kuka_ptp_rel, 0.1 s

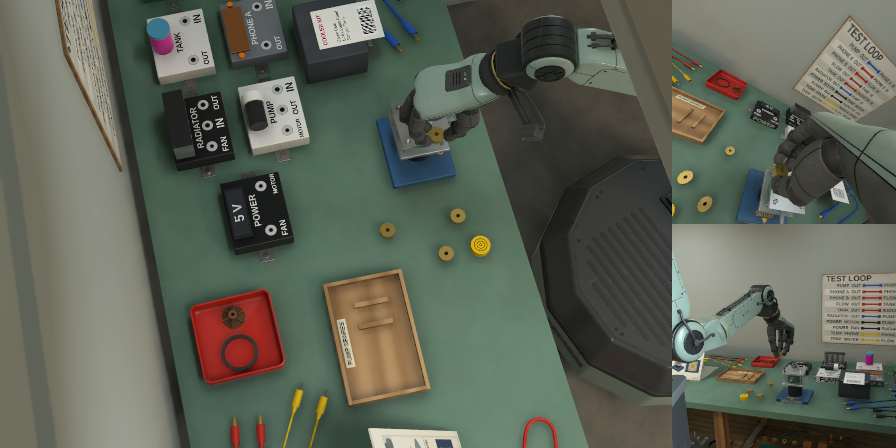R joints 34 7 102 -1 -72 2, 543 -294 188, 0 0 -100, 81 -59 0, 16, tips 19 38 148, 31 72 150, 8 73 149, -13 51 68. Torso joints 825. Base. Camera 1046 186 1591, -20 -29 -94, -84 54 1

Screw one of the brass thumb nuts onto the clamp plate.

PTP_REL {A1 2.73, A2 0.12, A3 -0.05, A4 1.50, A5 -0.26, A6 -2.23}
GRIP(0.9)
